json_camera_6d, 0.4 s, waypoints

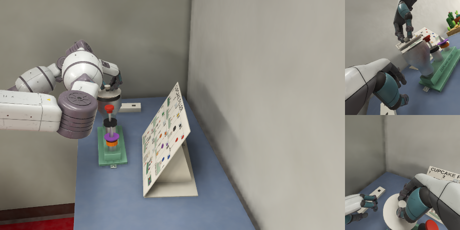R -294 -131 1709, -15 64 76, 95 -12 29, 19, tips 22 37 153, 34 77 155, 9 77 155. L -352 -73 1900, 41 86 29, -86 26 43, 29, tips 22 -33 153, 34 -83 154, 9 -83 154. Base. Camera 914, 3 -89 -45
{"right": {"position": [-0.294, -0.131, 1.709], "rotation": [-0.272, -0.762, 0.588, 0.950, -0.117, 0.289], "gripper": 0.019, "thumb": [0.022, 0.037, 0.153], "index": [0.034, 0.077, 0.155], "middle": [0.009, 0.077, 0.155]}, "left": {"position": [-0.352, -0.073, 1.900], "rotation": [-0.298, 0.429, -0.853, -0.862, 0.263, 0.433], "gripper": 0.029, "thumb": [0.022, -0.033, 0.153], "index": [0.034, -0.083, 0.154], "middle": [0.009, -0.083, 0.154]}, "base": [0.000, 0.000, 0.000]}

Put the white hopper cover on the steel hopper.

{"right": {"position": [-0.293, -0.122, 1.714], "rotation": [-0.272, -0.762, 0.588, 0.950, -0.117, 0.289], "gripper": 0.005, "thumb": [0.024, 0.052, 0.149], "index": [0.033, 0.069, 0.153], "middle": [0.009, 0.071, 0.151]}, "left": {"position": [-0.352, -0.073, 1.900], "rotation": [-0.298, 0.429, -0.853, -0.862, 0.263, 0.434], "gripper": 0.029, "thumb": [0.022, -0.033, 0.153], "index": [0.034, -0.083, 0.155], "middle": [0.009, -0.083, 0.154]}, "base": [0.000, 0.000, 0.000]}
